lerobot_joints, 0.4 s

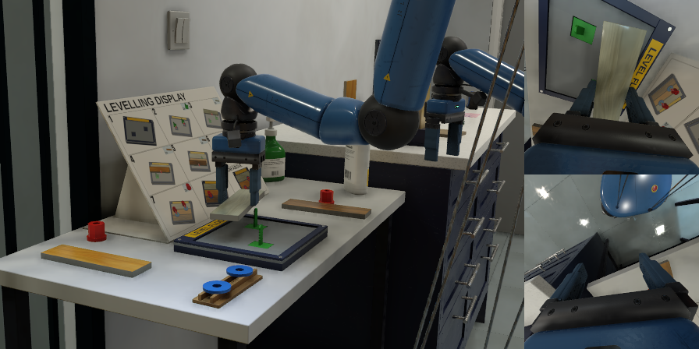R joints 5 -23 136 0 -113 -5, 279 -233 1025, 0 0 -100, 0 100 0, 94. L joints 4 6 98 0 -104 -66, 468 239 967, 0 -1 -100, 89 46 0, 55. Torso joints 845. Base. Camera -417 1165 1290, 65 -73 -21, -74 -67 2
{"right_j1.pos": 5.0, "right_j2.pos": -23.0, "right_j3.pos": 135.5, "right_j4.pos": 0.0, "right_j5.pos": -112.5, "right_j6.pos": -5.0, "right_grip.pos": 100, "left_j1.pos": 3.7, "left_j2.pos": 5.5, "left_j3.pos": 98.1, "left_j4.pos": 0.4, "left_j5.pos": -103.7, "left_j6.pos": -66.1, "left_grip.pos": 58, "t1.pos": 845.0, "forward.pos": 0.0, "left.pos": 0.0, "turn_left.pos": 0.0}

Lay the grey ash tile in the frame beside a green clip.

{"right_j1.pos": 5.1, "right_j2.pos": -23.1, "right_j3.pos": 135.6, "right_j4.pos": 0.0, "right_j5.pos": -112.5, "right_j6.pos": -5.1, "right_grip.pos": 100, "left_j1.pos": 6.5, "left_j2.pos": 6.0, "left_j3.pos": 97.8, "left_j4.pos": 0.1, "left_j5.pos": -103.8, "left_j6.pos": -79.4, "left_grip.pos": 52, "t1.pos": 845.1, "forward.pos": 0.1, "left.pos": 0.1, "turn_left.pos": 0.0}
